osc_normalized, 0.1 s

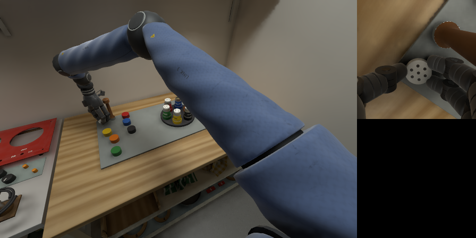R 894 224 891, -1 0 -100, -71 -71 1, 25, tips 0 -24 175, 15 23 177, -15 24 177. Base. Camera 139 -26 1433, 73 -23 -64, -30 -95 0

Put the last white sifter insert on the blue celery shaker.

[-0.048, -0.034, 0.070, 0.000, 0.000, 0.000, 0.86, 0.000, 0.000, 0.000, 0.000, 0.000, 0.000, 0.000, 0.000, 0.000, 0.000, 0.000, 0.000]
